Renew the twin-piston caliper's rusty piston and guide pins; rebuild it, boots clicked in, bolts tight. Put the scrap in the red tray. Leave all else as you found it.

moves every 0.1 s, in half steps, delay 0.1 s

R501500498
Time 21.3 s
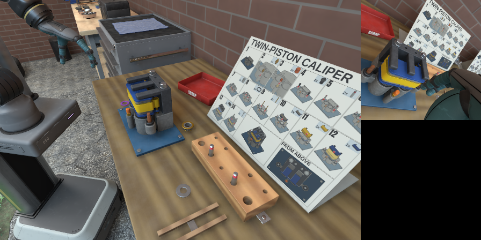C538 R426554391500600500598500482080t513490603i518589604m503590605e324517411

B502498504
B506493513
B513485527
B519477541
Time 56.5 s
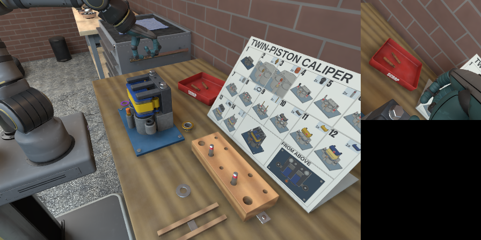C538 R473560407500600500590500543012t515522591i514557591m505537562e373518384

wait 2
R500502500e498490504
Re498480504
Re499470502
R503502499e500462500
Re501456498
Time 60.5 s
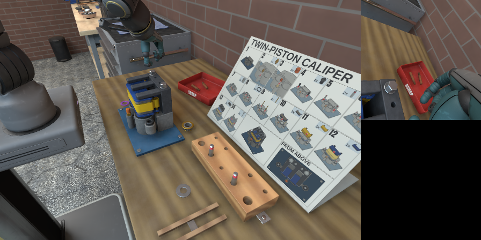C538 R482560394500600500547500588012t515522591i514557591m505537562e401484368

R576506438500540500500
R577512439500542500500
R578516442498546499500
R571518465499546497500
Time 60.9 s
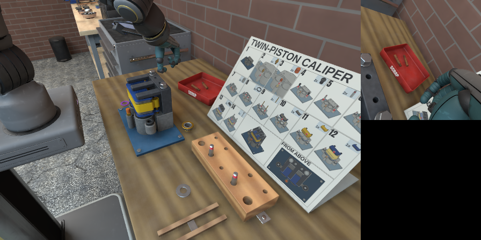C538 R493561384499600501563500577012t515522591i514557591m505537562e408486365

R554514497499542497500
R527510548501536498500
R501504593500532500500
R481502626500528500500
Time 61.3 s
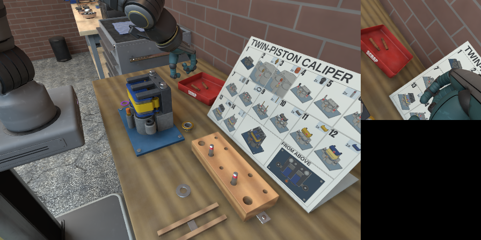C538 R501563384500600501579500562012t515522591i514557591m505537562e410486366

R472500643500526500500
R470498647500524500500
R470498643501522498500
R475496620501518498500
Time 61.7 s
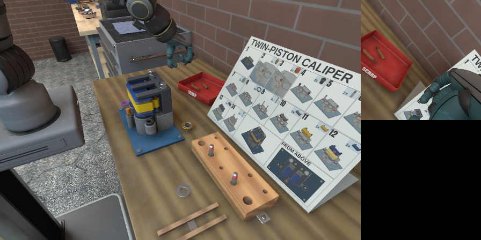C538 R498564405499600500586501550012t515522591i514557591m505537562e407485372

R480498594501514498500
R488498557
hold
hold
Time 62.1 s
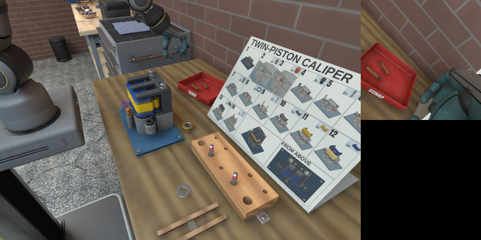C538 R494563419500600500590500544012t515522591i514557591m505537562e407485375

R501500503
hold
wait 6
R489498492
R473494483
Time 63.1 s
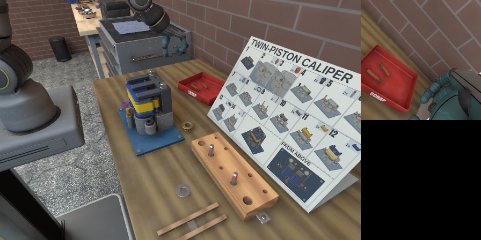C538 R494563420500600500590500544012t515522591i514557591m505537562e407485375

R447490468
R424486455
R410484448
R405484445499502502500
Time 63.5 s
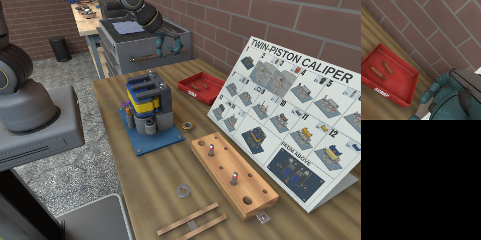C538 R487562415501600500590499544012t515522591i514557591m505537562e396483373

R419486453
R438490463
R462494478
hold
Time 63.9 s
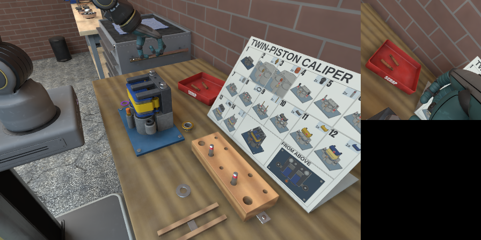C538 R474560408500600500590500543012t515522591i514557591m505537562e383483370

hold
hold
hold
hold
Rt500498503i500504505m500500504
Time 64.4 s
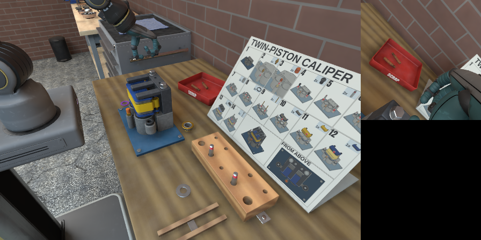C538 R473560407500600500590500543012t515522591i514557591m505537562e382483370

Rt500490510i500514512m499504519
Rt499477514i502525514m499519536
Rt500472510i503525508m500546538
Rt499477504i505516502m501549526
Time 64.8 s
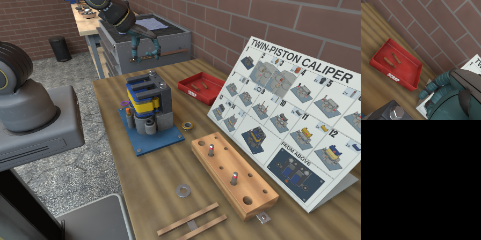C538 R473560407500600500590500543050t514503604i515580606m504552596e382483370

Rt499487499i505509498m501535508
Rt498494499m501518500
hold
hold
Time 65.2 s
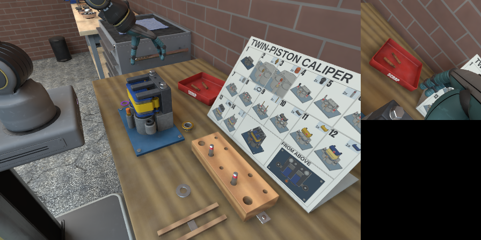C538 R473560407500600500590500543080t513490603i520589604m505589605e382483370

Rm500501500
R503502499500506500500t500503501i500492501m500496500
R503508499500534500500t500509501i500486501m500490500
R504514502500566500500t500514501i500484501m500488500
R504518505500594500500t500514500i500486500m500488500e489506564
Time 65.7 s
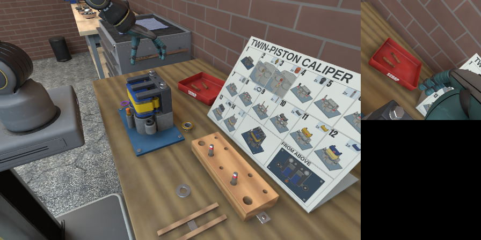C538 R473560407499600500593501537074t512494604i520579605m505584605e381483372

R506522505501610498500t500511500i500487500m500488500
R509524505501614498500t500512500i500487500m500488500
R507524504501604498500t500514500i500495500m500488500
R507520504500594500500t500511500i500495500m500489500e598494477
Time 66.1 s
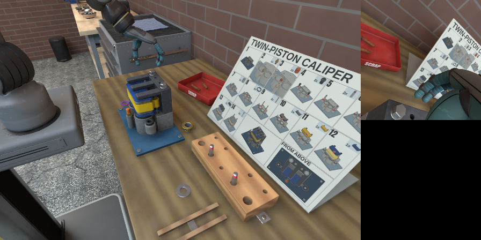C538 R473564408499600500599501483044t513509605i520564605m505569605e383484381

R506514505501586498500t500503500i500498500m500499500e645498422
R508512506502596496500t501511498i499491499m500495499e691518404
R512514507501612494500t500502500i500499500m500498500e701544432
R513524505497626496500t501509498i499497499m500494499e686566481
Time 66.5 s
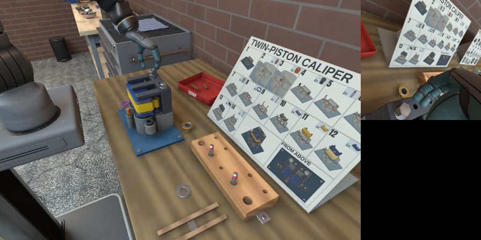C538 R473566409498600501580502440028t513520604i520558605m505563605e407485370

R509532505496630498500t500497501i500503501m500499501e654574520
R505528503496600500500
R500516500496562500500
hold
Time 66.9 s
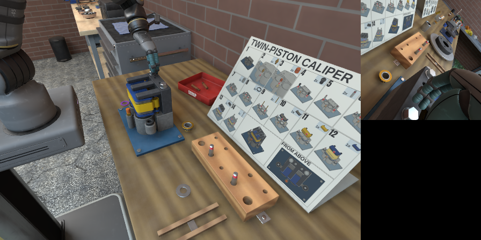C538 R475570410500600501530501405028t513520604i520560605m505560606e426494372

hold
hold
hold
Rt500503500i500497500m500497500
Rt500506500i500494500m500494500
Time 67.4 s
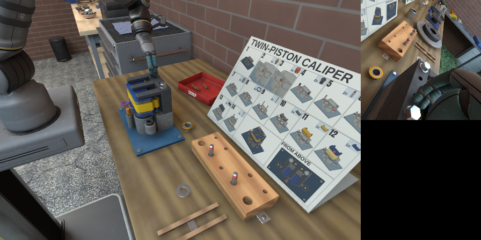C538 R475570410500600500523500403029t513519605i520560606m505560606e427495373

Ri500494500
Rt500505500i500494500m500494500
Rt500505500i500494500m500494500
Rt500505500i500494500m500494500
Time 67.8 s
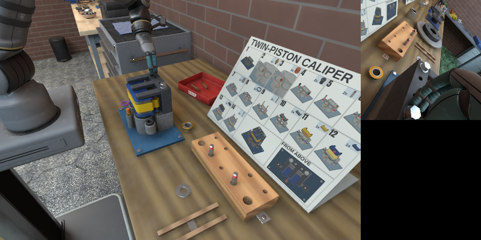C538 R475570410500600500523500403016t513525605i520554606m505554606e427495373

Rt500505500i500493500m500494500
Rt500505498i500497499m500496498
Rt501518493i499492496m499491495
R502502501t503528487i497487494m499486492
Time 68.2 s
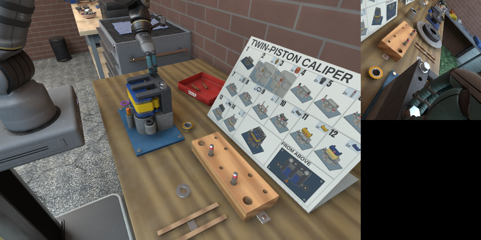C538 R475570409500600500523500403012t513526605i520550606m505552607e427495373

Rt504531485i497485493m499483491
R501500498500494500500i497484493m499482490
R501500498500488500500
R503500499500476500500t505530485i497485494
